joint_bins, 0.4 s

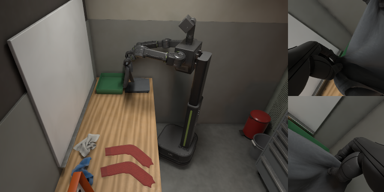R joints 76 16 -82 50 64 -36 18, 739 -60 302, 18 10 -98, 90 39 21, 4, tips 13 27 104, 19 43 106, 3 43 107, -11 37 102, -23 40 92. L joints 100 19 -126 85 46 -54 95, 654 95 301, 18 10 -98, -98 -5 -19, 0, tips 19 -44 100, 20 -54 107, 5 -41 103, -11 -40 103, -23 -43 92. Torso joints 905. Base. Camera -371 1618 1254, 38 -71 -59, -88 -48 2

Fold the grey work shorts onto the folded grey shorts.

123 133 122 135 124 137 137 1 128 128 128 128 128 128 128 128 128 128 128 128 128 128 128 116 128 133 128 114 123 132 0 128 128 128 128 128 128 128 128 128 128 128 128 128 128 128 129 128 128 128
